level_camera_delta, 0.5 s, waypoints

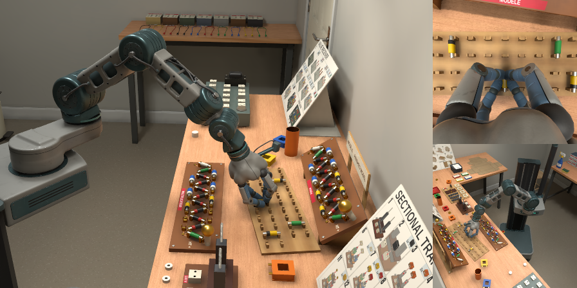R 144 763 1222, 45 89 5, -55 32 -77, 9, tips 0 -10 152, 8 0 152, 0 17 156, -18 0 156. Base. Camera 794, 1 44 90, 100 -1 0

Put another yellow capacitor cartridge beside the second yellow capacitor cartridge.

R500485500500500500491t500513492i478500484m500468478r532500478 B500500500
